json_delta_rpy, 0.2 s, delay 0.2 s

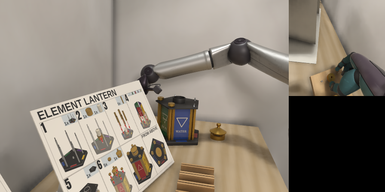R 704 -134 851, 0 0 -100, 74 67 0, 19, tips 15 24 124, 14 72 126, 7 43 74, -10 40 66, -21 39 60. Base. Camera 432 821 1255, 20 -94 -26, -98 -21 3

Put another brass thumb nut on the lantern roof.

{"arm": {"position": {"x": -0.3, "y": 0.2, "z": -1.4}, "grip": 0.19}}
